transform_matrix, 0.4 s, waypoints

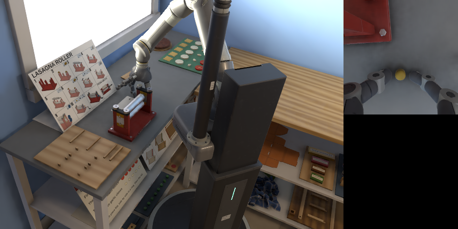R 501 204 884, -6 8 -99, 83 56 -1, 31, tips 0 -29 176, 30 124 157, 0 26 178, -30 125 157. Base. Camera -829 659 1870, 71 -35 -62, -39 -92 8
matrix: -0.557 0.828 -0.062 0.501 0.824 0.560 0.082 0.204 0.103 -0.006 -0.995 0.884; gripper: 0.031; thumb: 0.000 -0.029 0.176; index: 0.030 0.124 0.157; middle: 0.000 0.026 0.178; ring: -0.030 0.125 0.157
base: 0.000 0.000 0.000

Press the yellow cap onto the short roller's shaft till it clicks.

matrix: -0.557 0.828 -0.066 0.501 0.823 0.561 0.092 0.204 0.113 -0.003 -0.994 0.882; gripper: 0.021; thumb: 0.000 -0.024 0.176; index: 0.030 0.124 0.158; middle: 0.000 0.020 0.178; ring: -0.030 0.125 0.156
base: 0.001 0.000 0.000
